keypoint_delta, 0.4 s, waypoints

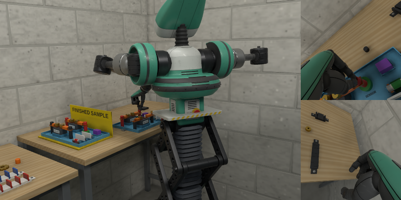R 276 311 1863, 0 100 0, -36 0 93, 24, tips 15 20 124, 15 74 126, 7 44 74, -10 40 66, -22 39 59. L -82 414 1767, -2 100 0, 79 2 -61, 0, tips 15 -39 125, 17 -51 125, 7 -44 74, -10 -40 65, -21 -39 59. Base. Camera 502, -1 20 98, 100 3 0

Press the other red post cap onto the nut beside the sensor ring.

R499500500t500500500i500500500m500500500r500500500l501500499 L500514501504500495496500501t501492498i502509497m500501495r500500496l500499496 B500500500
